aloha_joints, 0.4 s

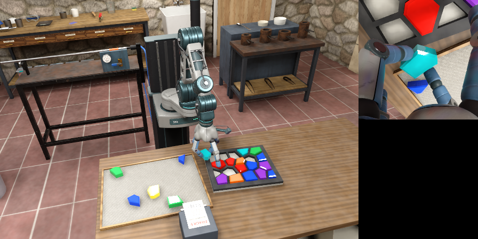R joints -21 17 0 144 0 36 76, 450 75 886, 0 -1 -100, 31 -95 1, 30, tips 0 -23 157, 98 0 155, 0 26 157, -99 0 155. Torso joints 584. Base. Camera 1409 -202 1729, -82 14 -55, 20 98 -5
[-0.365, 0.294, 0.003, 2.508, 0.006, 0.628, 1.324, 0.19, 0.000, -0.023, 0.157, 0.098, 0.000, 0.155, 0.000, 0.026, 0.157, -0.099, 0.000, 0.155, 0.584, 0.000, 0.000, 0.000]

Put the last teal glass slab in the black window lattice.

[-0.618, 0.357, 0.087, 2.476, 0.000, 0.580, 1.877, 0.10, 0.000, -0.003, 0.147, 0.098, 0.000, 0.155, 0.000, -0.005, 0.139, -0.099, 0.000, 0.156, 0.584, 0.000, 0.000, 0.000]
